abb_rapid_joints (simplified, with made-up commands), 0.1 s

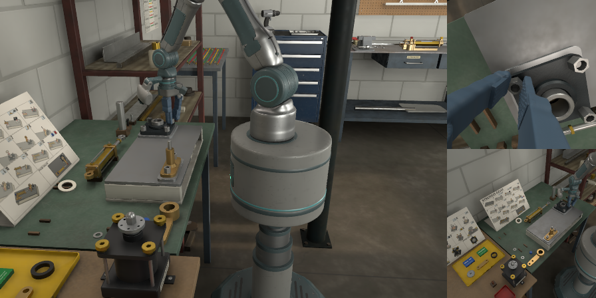R joints 26 27 121 0 32 10, 435 -192 927, -1 1 -100, 58 81 0, 18. Torso joints 207. Base. Camera 69 1198 1441, 10 -91 -41, -99 -11 0
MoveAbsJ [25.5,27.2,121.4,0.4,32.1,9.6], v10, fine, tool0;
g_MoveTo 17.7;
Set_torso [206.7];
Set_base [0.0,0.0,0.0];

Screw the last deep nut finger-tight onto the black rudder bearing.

MoveAbsJ [25.6,27.8,120.6,-0.1,32.5,37.9], v40, fine, tool0;
g_MoveTo 0.0;
Set_base [0.0,0.1,0.0];
